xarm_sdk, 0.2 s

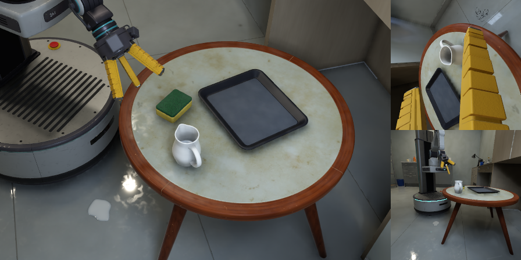R 540 -131 611, 71 -19 -68, -68 -41 -60, 101. Camera 1043 -841 1438, -29 59 -75, 88 47 3
arm.set_servo_cartesian([540.4, -131.1, 610.9, -138.4, -25.3, -79.6])
arm.set_gripper_position(849)

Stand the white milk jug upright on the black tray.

arm.set_servo_cartesian([566.2, -126.6, 586.8, -124.4, -17.3, -92.7])
